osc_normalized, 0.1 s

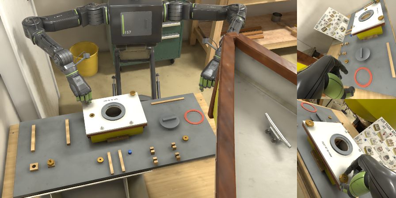R 484 -263 132, -1 1 -100, 81 59 0, 10, tips 14 29 124, 15 63 126, 7 44 67, -10 40 59, -21 40 53. L 497 295 191, 1 0 -100, -68 73 -1, 22, tips 15 -21 124, 15 -73 125, 7 -43 74, -10 -40 66, -21 -39 60. Base. Camera 1475 -74 1095, -71 7 -70, 10 100 1

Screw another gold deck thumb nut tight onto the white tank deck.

[-0.005, 0.003, -0.001, 0.002, 0.000, -0.230, 1.00, 0.000, 0.000, 0.000, 0.000, 0.000, 0.000, 0.000, 0.000, -0.009, 0.000, 0.000, 0.000, -0.001, 0.003, -0.007, 0.000, 0.000, 0.000, 0.000, 0.000, 0.000, 0.54, 0.000, 0.000, 0.000, 0.000, 0.000, 0.000, 0.000, 0.000, 0.000, 0.000, 0.000, 0.000, 0.000, 0.000, 0.000, 0.000, 0.000, 0.000]
